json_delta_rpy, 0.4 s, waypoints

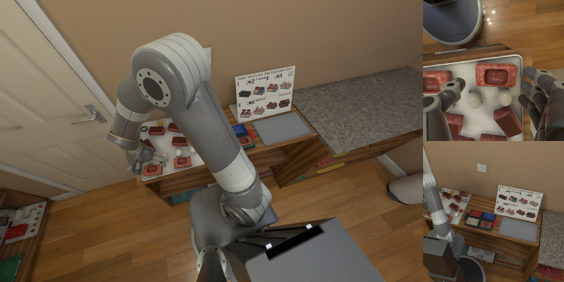R 406 326 81, 0 0 -100, 24 97 -1, 105, tips 0 -66 176, 30 63 179, 0 63 178, -30 63 178. Base. Camera 6 133 789, 51 -19 -84, -34 -94 0

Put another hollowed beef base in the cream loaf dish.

{"arm": {"position": {"x": 0.2, "y": 6.4, "z": -7.6}, "rotation": {"roll": 0.4, "pitch": -0.2, "yaw": 1.0}, "thumb": {"thumb_x": 0.0, "thumb_y": 0.4, "thumb_z": -0.1}, "index": {"index_x": 0.0, "index_y": -0.2, "index_z": -0.1}, "middle": {"middle_x": 0.0, "middle_y": -0.3, "middle_z": -0.1}, "ring": {"ring_x": 0.0, "ring_y": -0.2, "ring_z": -0.1}}}
